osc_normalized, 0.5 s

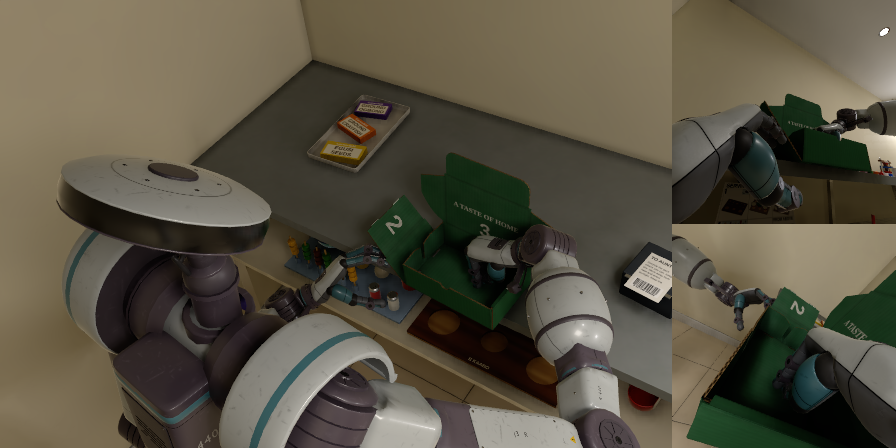R 637 4 880, 2 19 -98, 6 98 19, 0, tips 16 57 147, 33 58 153, 4 67 153. L 513 201 855, 55 -80 -21, -53 -15 -83, 83, tips 21 -5 153, 30 -106 155, 6 -110 155. Base. Camera -254 -645 2215, 44 55 -71, 67 -73 -15

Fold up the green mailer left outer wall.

[0.000, 0.000, 0.000, 0.000, 0.000, 0.000, 1.00, 0.026, 0.133, -0.043, -0.019, -0.091, -0.036, 0.009, -0.047, -0.024, 0.025, -0.105, 0.187, -0.123, 0.311, -0.103, 0.47, 0.008, -0.207, -0.019, -0.005, 0.153, -0.012, 0.000, 0.098, -0.013, 0.000, 0.000, 0.000]
